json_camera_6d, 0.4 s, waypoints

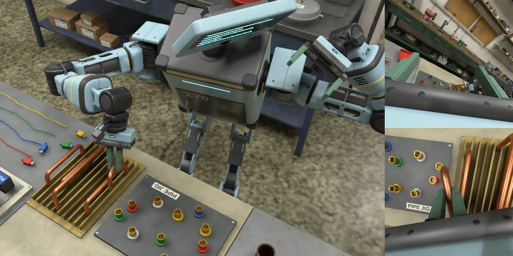R -235 113 1175, -9 92 38, -98 -15 13, 14. L 295 -128 981, -64 59 -50, -71 -70 9, 110. Base. Camera 1064, 1 -71 -71
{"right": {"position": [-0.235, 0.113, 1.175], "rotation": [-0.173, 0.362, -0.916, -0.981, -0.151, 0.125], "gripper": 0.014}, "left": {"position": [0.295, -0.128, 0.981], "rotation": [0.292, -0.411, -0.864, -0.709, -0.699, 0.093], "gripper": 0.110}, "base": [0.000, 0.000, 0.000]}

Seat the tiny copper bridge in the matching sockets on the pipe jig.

{"right": {"position": [-0.145, 0.145, 1.146], "rotation": [0.248, 0.344, -0.906, -0.965, 0.167, -0.201], "gripper": 0.000}, "left": {"position": [0.295, -0.127, 0.981], "rotation": [0.292, -0.410, -0.864, -0.709, -0.699, 0.092], "gripper": 0.110}, "base": [0.000, 0.000, 0.000]}
